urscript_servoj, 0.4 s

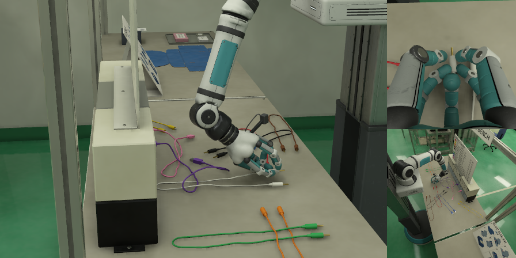R joints -35 90 66 29 69 -21, 323 327 34, -75 2 -66, 55 57 -61, 25, tips 0 -25 147, 23 -8 147, 10 11 146, 13 -17 93, -7 -3 142. Torso joints 970. Base. Camera 734 1797 716, -12 -93 -35, -99 13 0
servoj([-0.6152, 1.5780, 1.1491, 0.5101, 1.2006, -0.3654])
rq_move(215)
set_thumb([0.000, -0.025, 0.147])
set_index([0.023, -0.008, 0.147])
set_middle([0.010, 0.011, 0.146])
set_ring([0.013, -0.017, 0.093])
set_little([-0.007, -0.003, 0.142])
set_torso([0.970])
set_base([0.000, 0.000, 0.0000])

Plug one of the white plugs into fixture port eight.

servoj([-0.6147, 1.5122, 1.2186, 0.5094, 1.1993, -0.3675])
rq_move(240)
set_middle([-0.001, 0.003, 0.139])
set_ring([0.013, -0.017, 0.094])
set_little([0.003, 0.003, 0.135])
